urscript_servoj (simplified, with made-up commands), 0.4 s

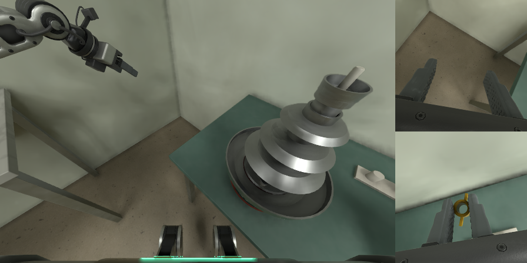R joints 90 97 -81 80 -113 67 35, 380 -723 259, 40 -47 -78, -76 -65 0, 20. L joints 101 57 -92 93 -92 57 13, 591 255 282, 59 -27 -76, -42 -91 0, 64. Torso joints 340. Base. Head 0 49. Camera 118 0 490, 66 0 -75, 0 -100 0
right: servoj([1.5795, 1.7004, -1.4129, 1.3993, -1.9700, 1.1692, 0.6124])
right: rq_move(208)
left: servoj([1.7560, 0.9998, -1.6043, 1.6183, -1.6133, 1.0010, 0.2238])
left: rq_move(107)
set_torso([0.340])
set_base([0.000, 0.000, 0.0000])
set_head([0.0006, 0.8485])

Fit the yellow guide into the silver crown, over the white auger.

right: servoj([1.7068, 1.8218, -1.3113, 1.6746, -1.7192, 1.3089, 0.2344])
right: rq_move(217)
left: servoj([1.7544, 1.0005, -1.6028, 1.6192, -1.6143, 1.0012, 0.2240])
set_base([0.000, 0.000, -0.0004])
set_head([0.0020, 0.8478])
